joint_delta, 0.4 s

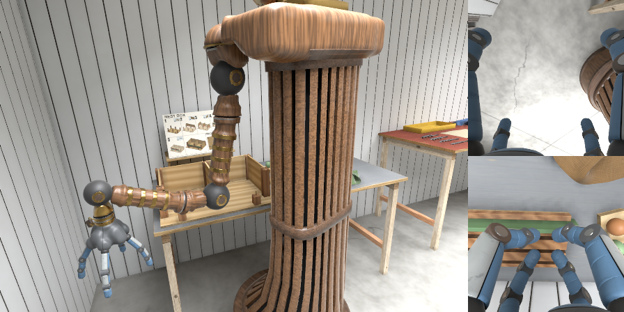R joints 89 96 -128 108 84 -52 -7, 438 -618 154, -1 1 -100, 90 44 0, 33, tips 0 -26 179, 26 0 179, 0 26 179, -26 0 179. L joints 83 6 -3 107 0 -113 73, 160 719 80, 0 0 -100, 89 -45 0, 195, tips 0 110 179, 110 0 179, 0 -110 179, -110 0 179. Torso joints 459. Base. Camera -696 828 683, 76 -58 -30, -62 -78 -7

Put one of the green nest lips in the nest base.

R510479479442506522454501t500499499i501500500m500500500r500500500 L500500500500500501500500 B500500500
